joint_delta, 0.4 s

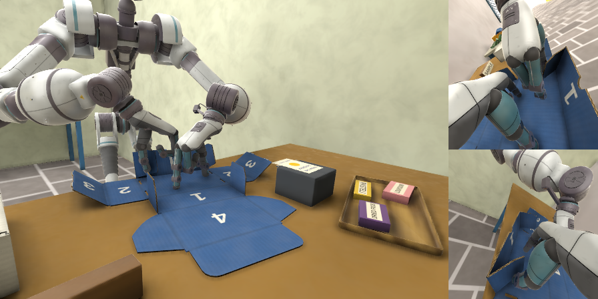R joints 65 34 -48 98 75 -70 -40, 683 -45 47, 4 4 -100, 13 99 4, 40, tips 22 17 154, 21 99 155, 8 54 93. L joints 68 28 -50 89 64 -65 -24, 751 19 20, 0 -1 -100, -43 90 -1, 75, tips 21 8 153, 21 -120 155, 9 -55 82. Torso joints 467. Base. Camera 1387 -275 276, -82 52 -24, 53 85 4

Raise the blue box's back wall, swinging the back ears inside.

R481547532540465540530501t499500500i500500499m500500500 L491501502494504514487497t500497501i500499500m500501506 B500500500
